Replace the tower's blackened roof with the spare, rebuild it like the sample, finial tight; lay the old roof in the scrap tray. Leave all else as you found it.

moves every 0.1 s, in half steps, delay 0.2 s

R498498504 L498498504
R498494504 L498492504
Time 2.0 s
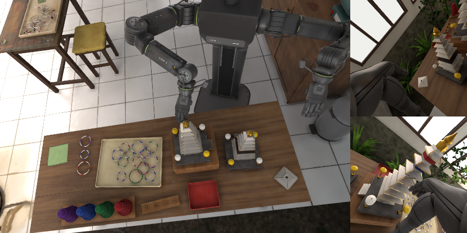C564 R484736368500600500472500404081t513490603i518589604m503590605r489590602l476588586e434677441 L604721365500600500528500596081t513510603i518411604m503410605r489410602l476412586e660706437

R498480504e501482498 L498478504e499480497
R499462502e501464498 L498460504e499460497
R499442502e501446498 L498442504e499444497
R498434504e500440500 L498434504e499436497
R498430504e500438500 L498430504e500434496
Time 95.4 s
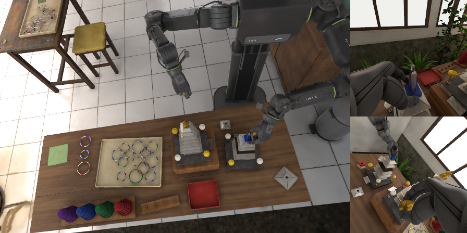C564 R483721387500600500543500410018t513524604i520554605m506555605r491536547l482535543e450700475 L550749341435576498496500600015t513480604i513443605m505463560r492466553l483468548e650708388

L503388503m500500497r500500498l500500498e507430490
L499392513
L493400525m500500497r500500498l500500498
L482424549
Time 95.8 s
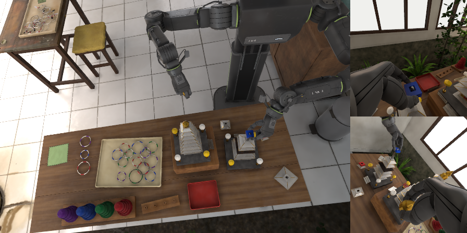C564 R483721387500600500543500410018t513524604i520554605m506555605r491536547l482535543e450700475 L550734341435576497496500600015t513480604i513443605m505463556r492466551l483468546e651699386

L471460573500502500500
L463506589t501486496m500499499r500499498l500499499e478508494
L460550596e469532495
L462586593e464552497
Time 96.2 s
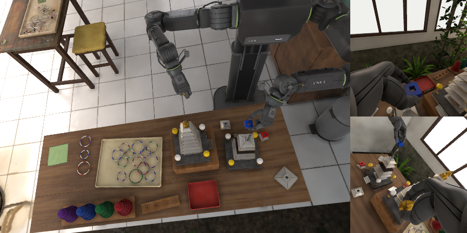C564 R483721387500600500543500410018t513524604i520554605m506555605r491536547l482535543e450700475 L548723347436576497496500600015t512480604i513443605m505463554r492466549l482468544e650692385

L465608585500502500500e464572501
L471620577e468584507
L475628568e466588513
L478632562e467590518
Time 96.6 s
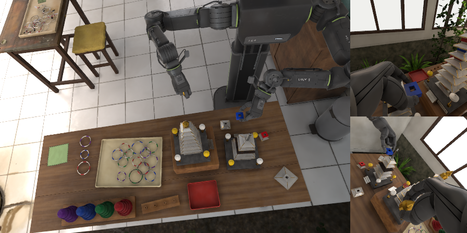C564 R483721387500600500543500410018t513524604i520554605m506555605r491536547l482535543e450700475 L541736363436577498497500600015t512480604i513443605m505462553r492465548l482467543e645699385

L480634559500502500500e469590523
L479636554e469590530
L482638549e471588535
L484638545e469586539
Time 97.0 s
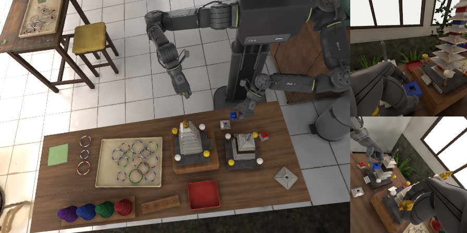C564 R483721387500600500543500410018t513524604i520554605m506555605r491536547l482535543e450700475 L537757373436577498498500600015t512480604i513443605m505462553r492465548l482467543e640713387

L487640542e471584544
L489638539500502500500e470578546
L490634535e474584556
L491616529e480578559
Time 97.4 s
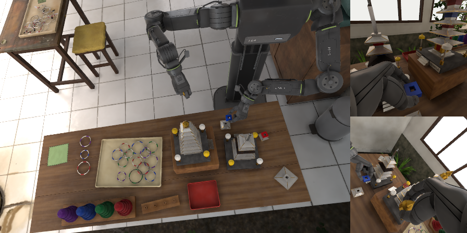C564 R483721387500600500543500410018t513524604i520554605m506555605r491536547l482535543e450700475 L534780379436576499498500600015t512480604i513443605m505462553r492465548l482467543e635727393

L495592520
L499560513
L501532507
hold
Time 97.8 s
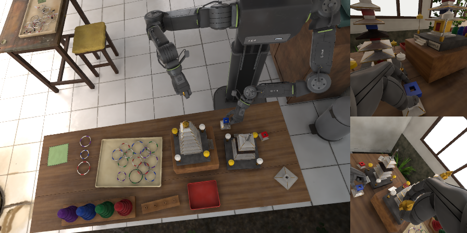C564 R483721387500600500543500410018t513524604i520554605m506555605r491536547l482535543e450700475 L533797383436576499499500600015t512480604i513443605m505462553r492465548l482467543e632740402

hold
hold
hold
L503510499
L503522497502500501500
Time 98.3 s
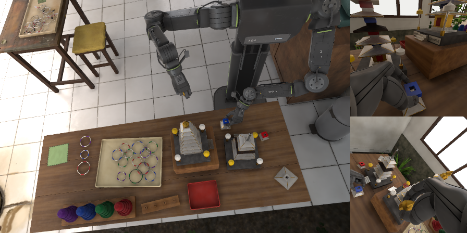C564 R483721387500600500543500410018t513524604i520554605m506555605r491536547l482535543e450700475 L532801384436577499499500600015t512480604i513443605m505462553r492465548l482467543e631742405

L503528497
L503526499t501490498i502510498r500499499l500499500
L502518501502500501500t500497499i500504499r500499500
Lt500501500i500499500r500501500l500501500
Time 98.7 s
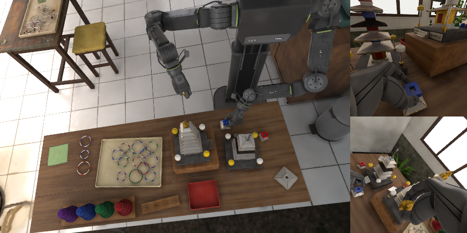C564 R483721387500600500543500410018t513524604i520554605m506555605r491536547l482535543e450700475 L533804383435576500499499600015t512480604i513443605m505462553r492465548l482467543e631743406

L501504503t500501500r500501500l500501500
Lt500501500i500498500
Lt500502500i500498500
Lt500506500i500494500m500500501r500500501l500500501
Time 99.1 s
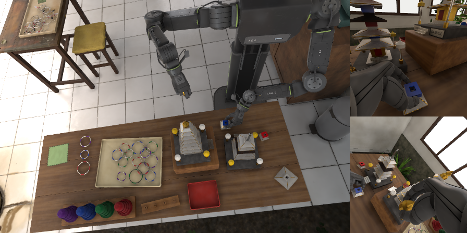C564 R483721387500600500543500410018t513524604i520554605m506555605r491536547l482535543e450700475 L532806383435576501499499600018t512482604i513441605m505462553r492466548l482467543e630744407

Lt500507500i500493500m500501505r500500503l501500503
Lm500501506r500500506l501500505
Li500497500m500501506
Lm500500504l500500503
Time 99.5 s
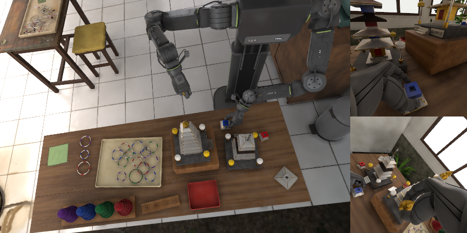C564 R483721387500600500543500410018t513524604i520554605m506555605r491536547l482535543e450700475 L532806383435576501499499600026t512488604i512434605m505463556r492466550l482467545e630744407

L513486501m500500503r499500502
L530466503l500500501e530482483
L551438504l500500501e556468473
L569410503r500500501e579454468
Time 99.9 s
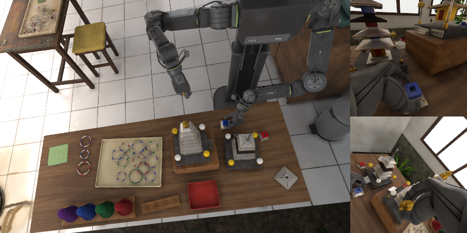C564 R483721387500600500543500410018t513524604i520554605m506555605r491536547l482535543e450700475 L533806383435576501499499600029t512489604i512433605m505464562r492466554l482467549e630744407

L579390501e590442467
Rt500512497m499494498 L580376497500498500500e592434467
L578370489e587426469
L574368483e581418471
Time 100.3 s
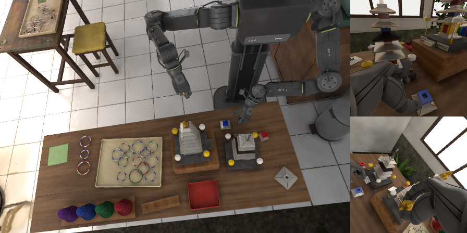C564 R483721387500600500543500410018t513524604i520554605m506555605r491536547l482535543e450700475 L543792383435576500499499600029t512489604i512433605m505464562r491466555l482467550e642738402

L569368470498500499500e578410474
L565368459e569406479
L561370444e565402484
L556376431e559400487
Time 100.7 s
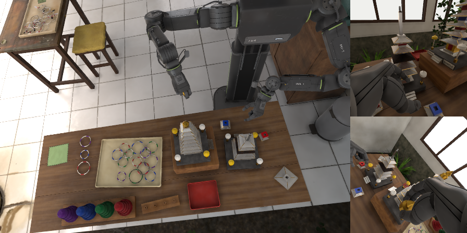C564 R483721387500600500543500410018t512524604i520554605m505555605r491536547l482535543e450700475 L554774380436576500498499600029t512489604i512433605m505464562r491466555l482467550e655726397

L548382419e549398489
L541390407499498502500e535406492
L529400394e520412490
L517416382e502424486
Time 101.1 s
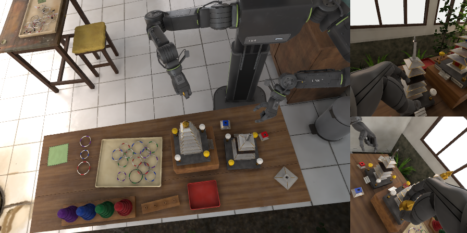C564 R483721387500600500543500410018t512524604i520554605m505555605r491536547l482535543e450700475 L562754370436577499498499600029t512489604i512433605m505464562r491466555l482467550e665710394

L499444383
L480480394
L468508421
L464526453
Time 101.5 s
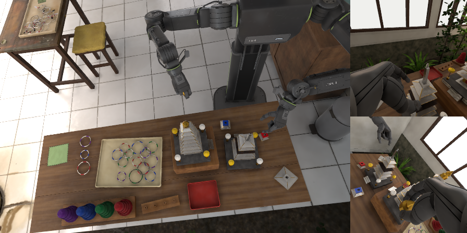C564 R483721387500600500543500410018t512524604i520554605m505555605r491536547l482535543e450700475 L565740350435576499497499600029t512489604i512433605m505464562r491466555l482467550e666697392

L472526479
hold
hold
hold
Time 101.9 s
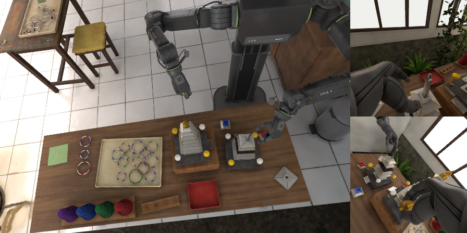C564 R483721387500600500543500410018t512524604i520554605m505555605r491536547l482535543e450700475 L560742341435576499497499600029t512489604i512433605m505464562r491466555l482467550e659698389

hold
L501500503
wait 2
L483522503498500499500t500499500i500501500
L465544504t501494500i501506499e460528491
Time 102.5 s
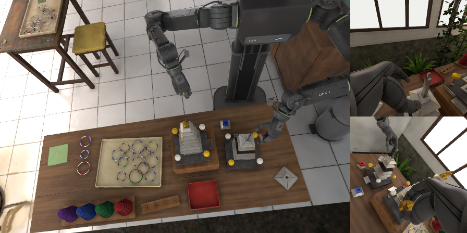C564 R483721387500600500543500410018t512524604i520554605m505555605r491536547l482535543e450700475 L559743341435576498497500600029t512489604i512433605m505464562r491466555l482467550e658699389

L453560502t500497500i500502500
L453558501t500497500i500503500
L467540500t500492499i500508499m500500499r500500499l500500499
L482522501t500496500i500505500m500500501r500500501l501500500
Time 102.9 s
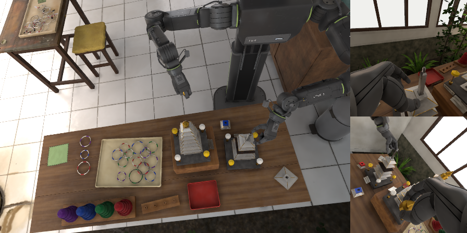C564 R483721387500600500543500410018t512524604i520554605m505555605r491536547l482535543e450700475 L555749341436577498497500600023t513486604i513436605m505464562r491466555l482467550e653702388

Lt500492500i500504500m500500501
Lt500498501i500503501r500500501l500500501
Lt500497500i500504500
Lt500496500i500505500
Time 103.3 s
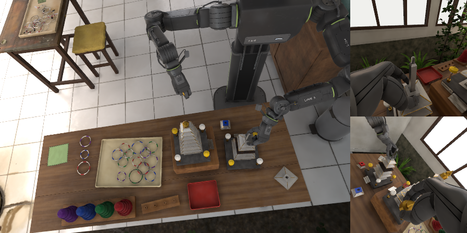C564 R483721387500600500543500410018t512524604i520554605m505555605r491536547l482535543e450700475 L550754341436577498497500600016t513481604i513441605m505464562r492466555l482467550e649706387

Lt500496499i500505499m500500499r500500499
Lt501489498i502511497m500500498r500500498l501500498
Lt501483495i502517494m500500497r500500497
Li502517494m500500497
Lt501482495i502517495m500500497r500500498l501500498
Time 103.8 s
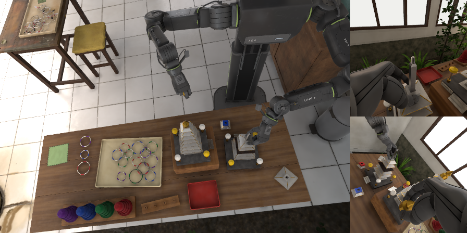C564 R483721387500600500543500410018t512524604i520554605m505555605r491536547l482535543e450700475 L550754341436577498497500600012t513478605i513444605m505464561r492466555l482467549e649707387

Lm500500497r500500498
L503492503r500500498l500500498
L503478503i502517494m500500497r500500498l500500498
L501454503
L501428503t502489497i502512497m500500497r500500498l500500498e506452492
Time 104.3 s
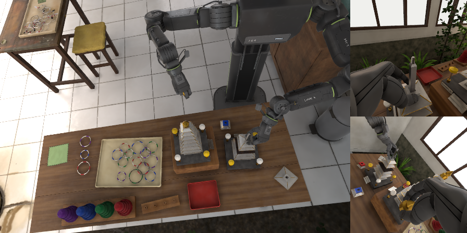C564 R483721387500600500543500410018t512524604i520554605m505555605r491536547l482535543e450700475 L550754341436577498497500600011t513477605i513444605m506464557r492466552l483467547e649706387

L503406503t501493498i501508498r500500498e509436491
L503394503t501491498i501509498m500499498l500499498e504430491
L503392503t501489497i501512497r500499498e507430494
L501396503t502487496i502513496m500499499
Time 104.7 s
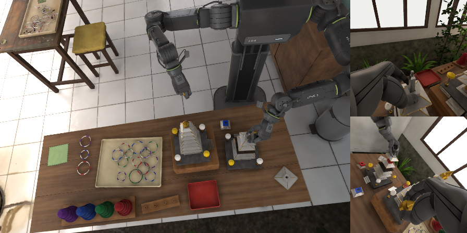C564 R483721387500600500543500410018t512524604i520554605m505555605r491536547l482535543e450700475 L550747341436577498497500600011t512478605i513444605m506464554r492466550l482467545e650701386

L508402497t502485496i503515495l500499499
L522404486500498500500t502484495i503517494r500499499
L541420473t502483495
L566448462500496500500e540470514
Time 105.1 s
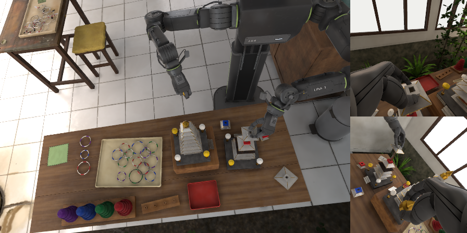C564 R483721387500600500543500410018t512524604i520554605m505555605r491536547l482535543e450700475 L550731341436577498497500600012t512478604i512444605m506462553r492466548l482466543e651690386

L581496462500494500500r499499500e551494519
L590544471500490500500e558520522
Re500502496 L588586486500490500500e557548524
L580612497500488500500e554566527
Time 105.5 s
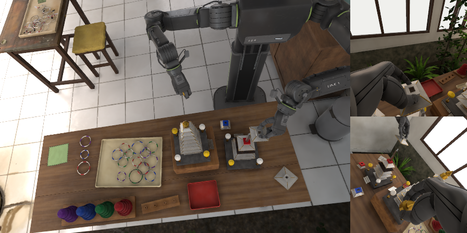C564 R483721387500600500543500410018t512524604i520554605m505555605r491536547l482535543e450699475 L558719335436577497495500600012t512478604i513444605m506462552r492465547l482465543e656685387

L571626508498490499500e543576526
L561634517500488500500e536580527
L554636522500488500500e529582529
L548636524500488500500e522582530
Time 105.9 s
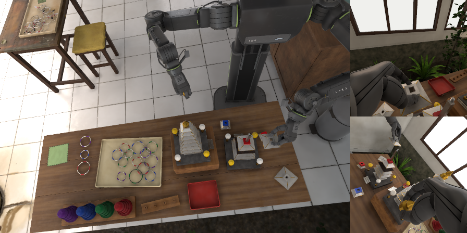C564 R483721387500600500543500410018t512524604i520554605m505555605r491536547l482535543e450700475 L570732333436577493490500599012t512478604i513444605m506462552r491464547l482465543e665693391

L546638525500488500500e515588534
L540640527500490500500e508588535
L537642530500490500500e503588537
L534640531500490500500e496586538
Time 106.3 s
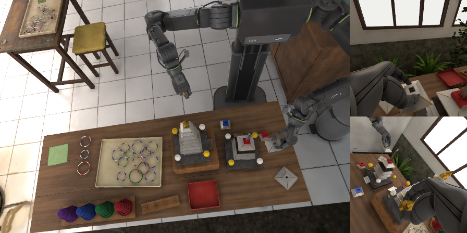C564 R483721387500600500543500410018t512524604i520554605m505555605r491536547l482535543e450700475 L579757336437577488482500598012t512478604i513444605m506462552r491464547l482465543e669707396

L530640529500488500500e489588539
L527642528500488500500e482588540
L523640526500490500500e473586540
L519636522498492499500e465580537
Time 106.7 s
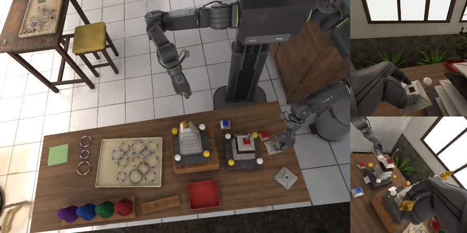C564 R483721387500600500543500410018t512524604i520554605m505555605r491536547l482535543e450700475 L584777339437577486478500598012t512478604i513445605m506462552r491464547l482465543e669721402

L512616517
L508588510
L504556506500498500500t501491498i501508498
L503528503t499500500i500501500
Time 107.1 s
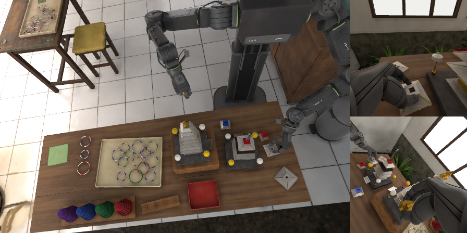C564 R483721387500600500543500410018t512524604i520554605m505555605r491536547l482535543e450700475 L587802343438577482472501596012t512478604i513445605m506462552r491464547l482465543e665734408

L501512503t500501500i500499500
Lt500502500i500499500
Lt500502500i500498500
Lt500503500i500498500
